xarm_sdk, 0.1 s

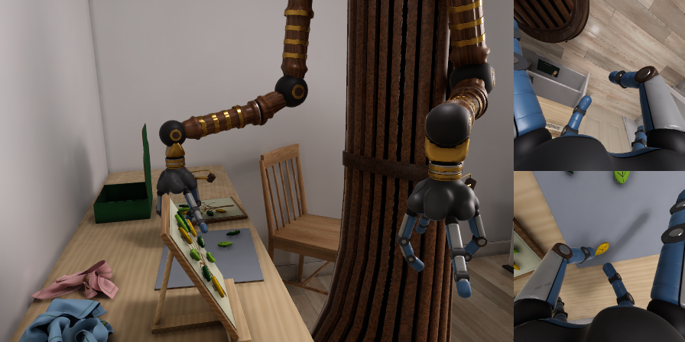R 497 -364 72, 0 0 -100, 100 3 0, 29, tips 0 -24 179, 144 0 159, 0 24 179, -145 0 158. L 302 396 144, 0 0 -100, -73 68 0, 56, tips 0 38 179, 146 0 157, 0 -38 179, -146 0 158. Base. Camera 1084 837 545, -58 -78 -23, -80 60 -3
right.set_servo_cartesian([497.0, -363.6, 72.4, -179.7, -0.2, 91.8])
right.set_gripper_position(124)
right.move_thumb(0.0, -24.1, 178.8)
right.move_index(144.0, 0.0, 159.5)
right.move_middle(-0.3, 24.0, 178.9)
right.move_ring(-145.1, 0.0, 158.5)
left.set_servo_cartesian([302.2, 395.8, 143.6, 179.9, -0.1, -133.2])
left.set_gripper_position(242)
left.move_thumb(0.0, 37.7, 178.7)
left.move_index(145.7, 0.0, 157.3)
left.move_middle(-0.5, -37.6, 178.8)
left.move_ring(-145.7, 0.0, 158.0)
base.move(0.0, 0.0, 0.0)

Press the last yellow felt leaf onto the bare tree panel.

right.set_servo_cartesian([496.9, -363.3, 70.6, -179.7, -0.2, 91.9])
right.set_gripper_position(125)
right.move_thumb(0.0, -24.5, 178.9)
right.move_index(146.5, 0.0, 157.0)
right.move_middle(-0.3, 23.4, 178.9)
right.move_ring(-145.9, 0.0, 158.0)
left.set_servo_cartesian([302.3, 395.8, 143.5, 179.9, 0.0, -133.2])
left.set_gripper_position(240)
left.move_thumb(0.0, 37.8, 178.7)
left.move_index(145.5, 0.0, 157.6)
left.move_middle(-0.5, -37.3, 178.8)
left.move_ring(-145.6, 0.0, 158.0)
